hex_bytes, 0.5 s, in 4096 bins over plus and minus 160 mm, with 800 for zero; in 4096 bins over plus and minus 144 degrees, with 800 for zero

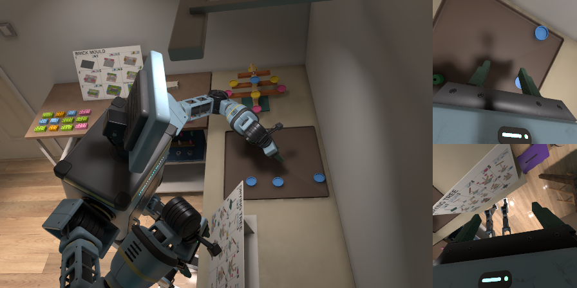R -164 871 367, 0 100 0, -40 0 -92, 110. L 132 1152 922, 48 87 12, 21 2 -98, 62. Base. Camera 1274, -9 75 66, 99 12 0

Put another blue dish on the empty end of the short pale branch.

800800800800800800000630B428E97A68058A0702800800800
